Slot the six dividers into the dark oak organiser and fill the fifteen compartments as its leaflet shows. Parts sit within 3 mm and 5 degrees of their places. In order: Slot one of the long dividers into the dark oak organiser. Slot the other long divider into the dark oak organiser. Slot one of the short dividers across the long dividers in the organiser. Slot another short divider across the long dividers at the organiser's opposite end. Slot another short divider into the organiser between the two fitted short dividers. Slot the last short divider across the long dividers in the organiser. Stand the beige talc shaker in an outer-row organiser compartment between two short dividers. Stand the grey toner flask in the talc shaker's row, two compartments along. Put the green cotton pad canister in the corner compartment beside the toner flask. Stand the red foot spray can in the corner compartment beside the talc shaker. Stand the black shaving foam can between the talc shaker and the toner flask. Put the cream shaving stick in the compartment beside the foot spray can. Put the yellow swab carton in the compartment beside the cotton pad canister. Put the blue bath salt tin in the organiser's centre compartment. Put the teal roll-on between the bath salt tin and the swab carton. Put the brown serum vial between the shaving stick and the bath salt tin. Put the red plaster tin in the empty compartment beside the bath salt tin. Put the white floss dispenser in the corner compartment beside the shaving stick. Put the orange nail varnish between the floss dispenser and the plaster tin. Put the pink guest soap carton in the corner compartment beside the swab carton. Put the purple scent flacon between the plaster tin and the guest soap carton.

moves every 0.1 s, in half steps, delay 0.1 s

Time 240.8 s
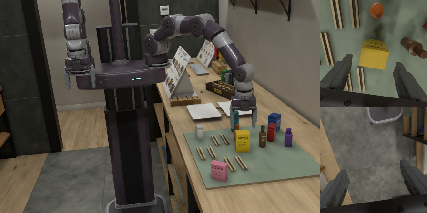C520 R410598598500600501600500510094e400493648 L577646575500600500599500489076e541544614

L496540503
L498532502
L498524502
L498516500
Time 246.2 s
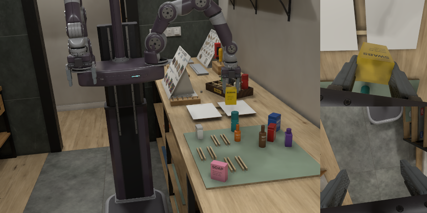C520 R407598620500600501599500510094e397493672 L583638680501600500599499489055e546521687

B436500502
B440499501
B444499501
B451499501
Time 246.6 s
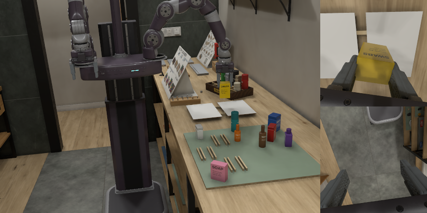C520 R405598646500600501599500511094e394494697 L580638707501600500599499489055e543521712

B461500501
L499500494500500500500 B474500501
B487500501
hold
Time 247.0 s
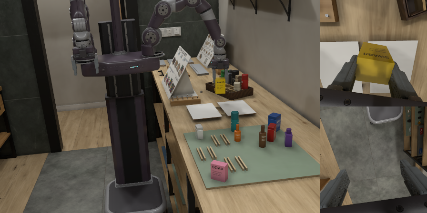C520 R403598661500600500599500511094e393494709 L578638722501600499599499490055e542521725

hold
hold
L497496505
hold
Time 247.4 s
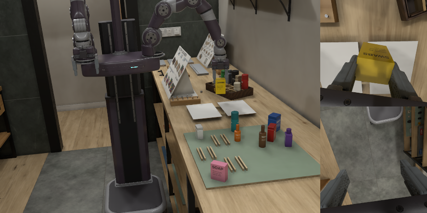C520 R403598659500600501599500511094e393494709 L578638721501600500599499490055e542521725

hold
hold
hold
hold
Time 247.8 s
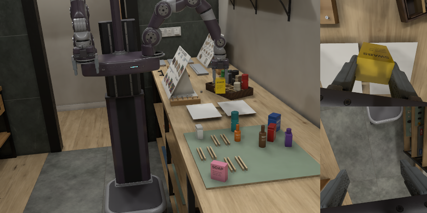C520 R403598660500600501599500511094e393494709 L578638722501600499599499490055e542521725

hold
L499480518500490500500
L503466542500476500500
L507470574500454500500
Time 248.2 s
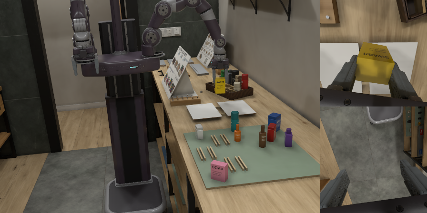C520 R403598660500600501599500511094e393494709 L579635724501600499600499495055e541519728

L509486598500434500500
L513496605500424500500
L510500604502420502500
L510502600502418502500
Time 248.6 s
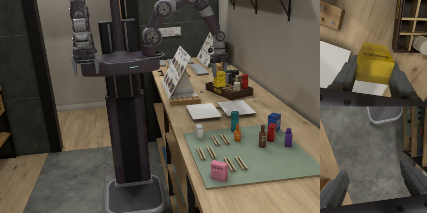C520 R403598660500600501599500511094e393494709 L581633744501600499591500542055e541519740

L509502596502418500500
L511500596502418500500
L509502596502416500500
L511502596502416500500
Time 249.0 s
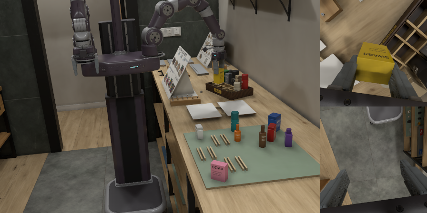C520 R403598660500600501599500511094e393494709 L583634765501600499551500586055e542523752

L511502598502418500500
L512502601502418500500
L512504603502420500500
L511514598502432500500
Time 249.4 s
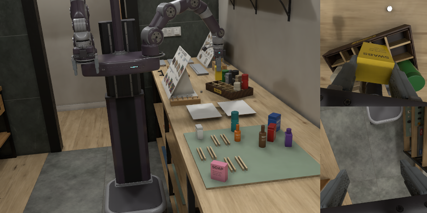C520 R403598660500600501599500511094e393494709 L586634786501600500492501600055e542530763

L509526584502444500500
L506532556502464500500
L503530530502480500500
L500518512
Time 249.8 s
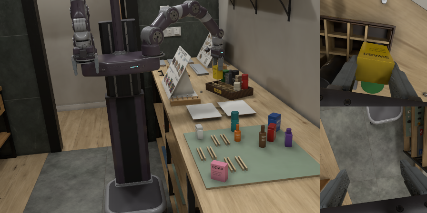C520 R403598660500600501599500511094e393494709 L588640801500600500459500591055e544539771

hold
hold
hold
hold
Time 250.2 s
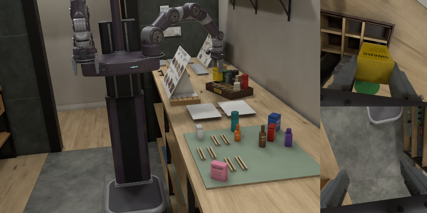C520 R403598660500600501599500511094e393494709 L588642802501600500457500590055e544540771

hold
L499498496
L499498494
hold
hold
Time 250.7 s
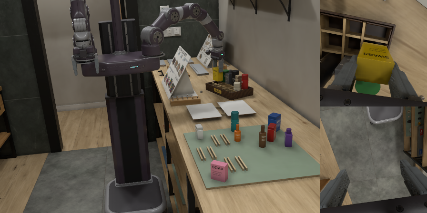C520 R403598660500600501599500511094e393494709 L588642802501600500457500590055e544540771

hold
L500508498
L500518498502500500500
L500526498
L500530500
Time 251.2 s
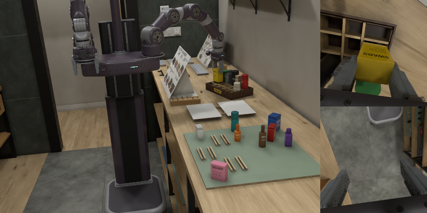C520 R403598660500600501599500511094e393494709 L588645802500600501457499590055e545543771

L498532498
L498530498
L498528498
L498526498
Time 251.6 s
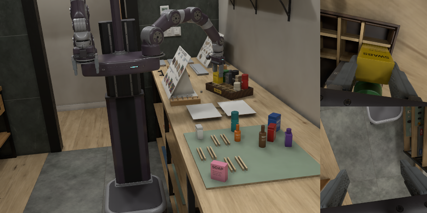C520 R403598660500600501599500511094e393494709 L588652802500600501457499590055e546548772

L498520498
L498512498
L498506498
hold
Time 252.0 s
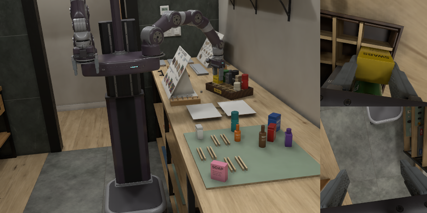C520 R403598660500600501599500511094e393494709 L588656802501600501457499590055e547551773

hold
L500498498500500498513
hold
hold
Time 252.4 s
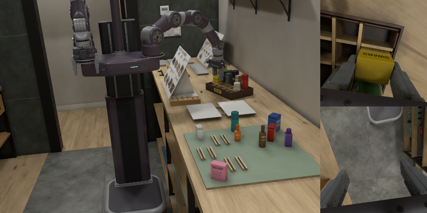C520 R403598660500600501599500511094e393494709 L588656802501600501457500590068e547551773

L498498498
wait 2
L498470498
L499442494
L502428479
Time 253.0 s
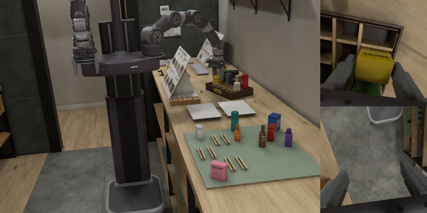C520 R403598660500600501599500511094e393494709 L588653802501600501457500590068e546546772

L507432458
L514450428
L518470407
L522484395
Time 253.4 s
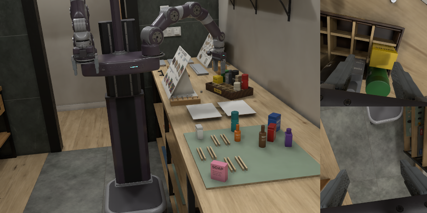C520 R403598660500600501599500511094e393494709 L591641791502600501457500590068e546536763

L521494393
L521496391
L521498391
L521500393
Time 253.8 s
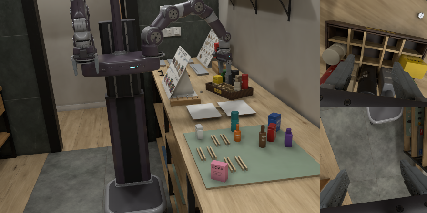C520 R403598660500600501599500511094e393494709 L596640769501600501457499590068e549533750

L521506393
L522518395500500500500
L520530397
L520540405
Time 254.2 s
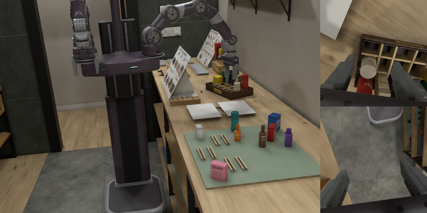C520 R403598660500600501599500511094e393494709 L601642747501600502457499590068e553536737

L516546418
L510544443
L504536467
L501520486
